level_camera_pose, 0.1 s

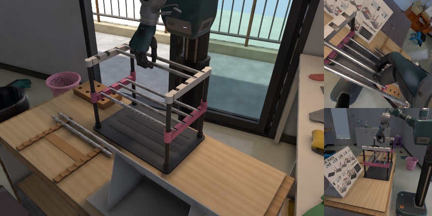R -32 431 884, 23 93 30, -60 38 -71, 10, tips 15 33 124, 24 58 125, 7 59 125, -10 41 61, -22 40 55. Base. Camera 1536, 1 58 82, 100 -2 0
R492608471523593530440538429010t500500500i500500500m500500500r500500500l500500500 B500500500

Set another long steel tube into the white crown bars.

R492608471523593530440538429011t500499500i500501500m500501500l500499501
